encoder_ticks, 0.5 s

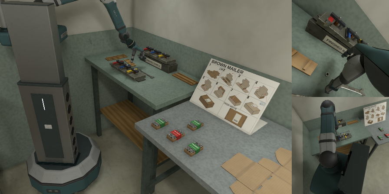R joints 67 62 94 -15 -2, 313 -563 914, 0 -4 -100, 41 -91 3, 69, tips 15 -10 124, 15 105 124, 7 44 75. Torso joints 820. Base. Camera -1338 -636 1536, 87 0 -50, 3 -100 4
2812,2758,3113,1877,2030,69,15,-10,124,15,105,124,7,44,75,820,0,0,2048

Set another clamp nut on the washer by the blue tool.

2812,2750,3117,1881,2030,51,15,0,124,15,87,120,7,44,74,820,0,0,2048
